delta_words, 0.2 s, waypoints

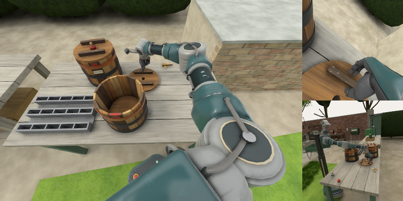R -62 577 648, 0 98 -21, -2 21 98, 37, tips 16 20 125, 24 72 126, 6 73 125, -10 41 66, -21 39 60. Base. Head -31 58. Camera 631, 0 85 53, 100 0 0

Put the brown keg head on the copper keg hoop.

R left 2 down 16 near 1 tipaway 0 close 8t499505500i500494500m500495500r500500500l500500500 B500500500
